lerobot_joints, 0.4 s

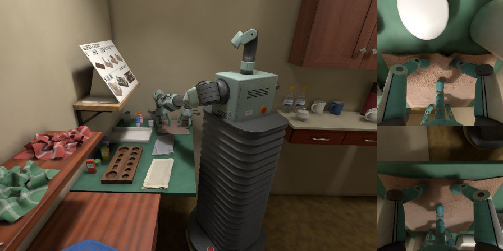R joints 47 -1 -46 72 76 -123 -28, 542 22 818, 7 10 -99, -46 89 5, 54, tips 0 -36 146, 29 17 145, -30 18 146. L joints 63 6 -41 31 79 -108 -135, 639 165 817, -6 -10 -99, 100 -6 -5, 53, tips 0 34 146, 28 -16 145, -32 -18 146. Torso joints 411. Base. Camera -697 809 1511, 75 -50 -43, -54 -84 4
{"right_j1.pos": 46.9, "right_j2.pos": -1.1, "right_j3.pos": -46.4, "right_j4.pos": 72.1, "right_j5.pos": 76.1, "right_j6.pos": -122.9, "right_j7.pos": -28.3, "right_grip.pos": 38, "right_thumb_x.pos": 0.0, "right_thumb_y.pos": -36.0, "right_thumb_z.pos": 145.8, "right_index_x.pos": 28.7, "right_index_y.pos": 16.6, "right_index_z.pos": 145.4, "right_middle_x.pos": -30.5, "right_middle_y.pos": 17.5, "right_middle_z.pos": 146.3, "left_j1.pos": 63.2, "left_j2.pos": 6.2, "left_j3.pos": -40.6, "left_j4.pos": 31.2, "left_j5.pos": 79.0, "left_j6.pos": -108.1, "left_j7.pos": -134.7, "left_grip.pos": 37, "left_thumb_x.pos": 0.0, "left_thumb_y.pos": 34.2, "left_thumb_z.pos": 145.8, "left_index_x.pos": 28.2, "left_index_y.pos": -16.1, "left_index_z.pos": 145.3, "left_middle_x.pos": -31.8, "left_middle_y.pos": -18.4, "left_middle_z.pos": 146.4, "t1.pos": 410.8, "forward.pos": 0.0, "left.pos": 0.0, "turn_left.pos": 0.0}

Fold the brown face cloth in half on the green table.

{"right_j1.pos": 46.5, "right_j2.pos": -1.0, "right_j3.pos": -46.3, "right_j4.pos": 72.0, "right_j5.pos": 76.1, "right_j6.pos": -122.4, "right_j7.pos": -28.6, "right_grip.pos": 17, "right_thumb_x.pos": 0.0, "right_thumb_y.pos": -23.9, "right_thumb_z.pos": 143.6, "right_index_x.pos": 15.5, "right_index_y.pos": 9.5, "right_index_z.pos": 142.2, "right_middle_x.pos": -16.2, "right_middle_y.pos": 9.3, "right_middle_z.pos": 142.2, "left_j1.pos": 63.5, "left_j2.pos": 5.8, "left_j3.pos": -40.6, "left_j4.pos": 29.2, "left_j5.pos": 78.7, "left_j6.pos": -107.2, "left_j7.pos": -136.1, "left_grip.pos": 23, "left_thumb_x.pos": 0.0, "left_thumb_y.pos": 26.1, "left_thumb_z.pos": 144.0, "left_index_x.pos": 18.0, "left_index_y.pos": -10.5, "left_index_z.pos": 143.1, "left_middle_x.pos": -20.1, "left_middle_y.pos": -11.2, "left_middle_z.pos": 143.2, "t1.pos": 410.5, "forward.pos": 0.1, "left.pos": 0.0, "turn_left.pos": 0.0}
